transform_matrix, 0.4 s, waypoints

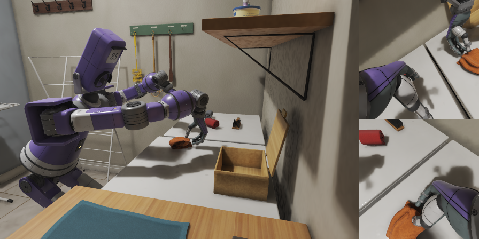R 571 113 49, -62 11 -77, 76 29 -58, 25, tips 15 27 124, 21 67 125, 4 67 125, -13 67 122. L 467 314 122, 0 0 -100, -100 -6 0, 96, tips 15 9 124, 21 -102 126, 4 -103 126, -13 -104 121. Base. Camera 739 -929 435, -20 94 -27, 98 21 -1
right matrix: -0.164 0.764 -0.623 0.571 0.951 0.291 0.106 0.113 0.262 -0.575 -0.775 0.049; gripper: 0.025; thumb: 0.015 0.027 0.124; index: 0.021 0.067 0.125; middle: 0.004 0.067 0.125; ring: -0.013 0.067 0.122
left matrix: 0.057 -0.998 0.004 0.467 -0.998 -0.057 0.002 0.314 -0.001 -0.004 -1.000 0.122; gripper: 0.096; thumb: 0.015 0.009 0.124; index: 0.021 -0.102 0.126; middle: 0.004 -0.103 0.126; ring: -0.013 -0.104 0.121
base: 0.000 0.000 0.000

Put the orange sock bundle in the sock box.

right matrix: -0.296 0.891 -0.343 0.604 0.938 0.339 0.071 0.071 0.180 -0.301 -0.937 0.096; index: 0.021 0.067 0.126; ring: -0.013 0.068 0.122
left matrix: 0.066 -0.998 0.004 0.470 -0.998 -0.066 0.002 0.305 -0.001 -0.004 -1.000 0.122; index: 0.021 -0.103 0.126
